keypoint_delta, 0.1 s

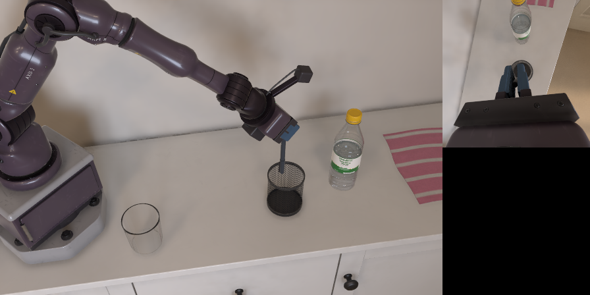R 96 613 678, 55 77 32, 50 0 -86, 9. Camera 1646, -4 70 72, 100 5 0

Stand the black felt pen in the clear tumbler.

R468471485496500501490500518
